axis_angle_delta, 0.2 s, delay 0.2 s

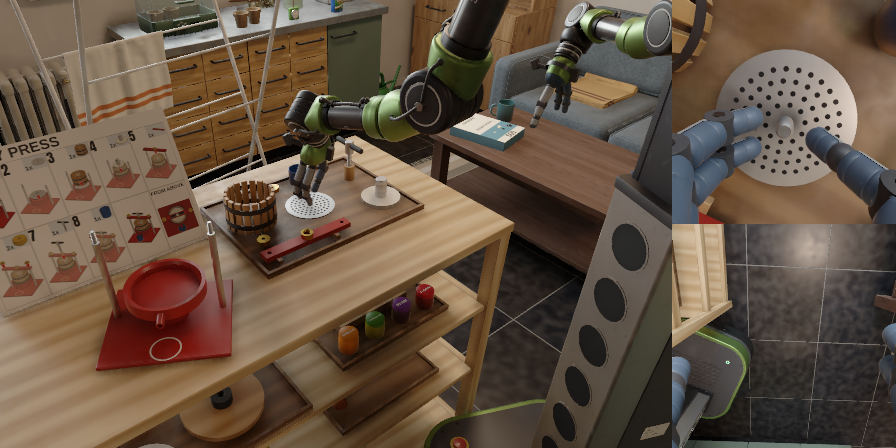R 595 -224 144, 5 2 -100, 52 -85 1, 126, tips 0 -75 146, 12 74 147, -12 74 147. L 517 435 48, 7 16 -99, 74 -67 -5, 29, tips 0 24 145, 12 -23 147, -12 -23 147. Base. Camera -587 630 718, 80 -19 -56, -23 -97 0

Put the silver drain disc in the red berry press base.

right position: 0.0 0.0 0.0
left position: 0.0 -0.1 -2.0; rotation: 0.22 -0.95 0.23 0.1; gripper: 2.9; thumb: 0.0 0.0 0.0; index: 0.0 0.0 0.0; middle: 0.0 0.0 0.0
base: 0.0 0.0 0.0
